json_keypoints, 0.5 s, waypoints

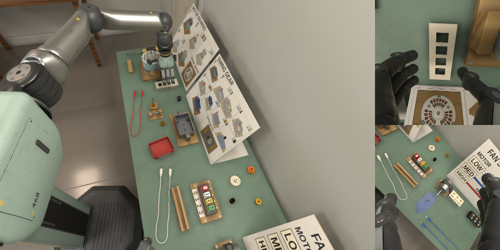R 466 -186 1187, 54 42 -73, 83 -44 36, 126, tips 0 -75 145, 23 74 147, 0 74 147, -23 74 147. L 424 655 875, 1 -3 -100, -20 98 -3, 61, tips 0 40 145, 23 -38 147, 0 -38 146, -23 -38 146. Base. Camera 466 -182 1689, 6 54 -84, 100 -3 5
{"right": {"points": [401.6, -236.2, 1275.3, 405.6, -154.1, 1161.4, 526.4, -217.9, 1213.4], "thumb": [0.0, -75.3, 145.1], "index": [23.0, 73.6, 146.7], "middle": [0.0, 73.6, 146.7], "ring": [-23.0, 73.6, 146.7]}, "left": {"points": [422.7, 658.2, 994.5, 416.3, 694.7, 873.4, 432.6, 615.5, 875.7], "thumb": [0.0, 40.4, 144.9], "index": [23.0, -38.0, 146.5], "middle": [0.0, -38.1, 146.4], "ring": [-23.0, -37.9, 146.4]}, "base": [0.0, 0.0, 0.000]}

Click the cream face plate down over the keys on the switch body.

{"right": {"points": [401.7, -236.4, 1275.3, 405.7, -154.2, 1161.5, 526.4, -218.0, 1213.4]}, "left": {"points": [421.6, 664.3, 967.5, 412.5, 702.3, 847.1, 431.8, 624.0, 847.9], "thumb": [0.0, 40.0, 144.9], "index": [23.0, -38.3, 146.5], "middle": [0.0, -38.0, 146.5], "ring": [-23.0, -38.3, 146.5]}, "base": [0.0, 0.1, 0.000]}
